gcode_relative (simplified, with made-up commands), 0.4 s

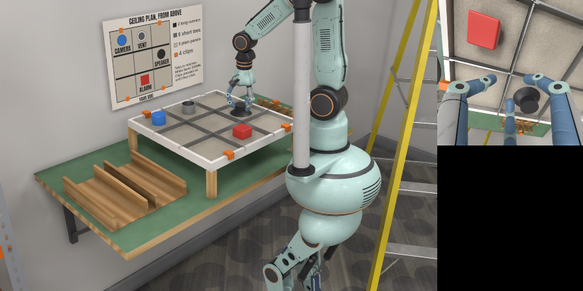R 302 87 207, 2 0 -100, 97 -24 2, 53, tips 0 -35 146, 30 17 147, -30 17 147. Base. Camera -818 1279 891, 64 -61 -47, -69 -73 0

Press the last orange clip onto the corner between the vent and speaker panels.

G91 G1 X39.1 Y-90.6 Z-10.6 A-0.2 B0.3 C-16.8 S53.5
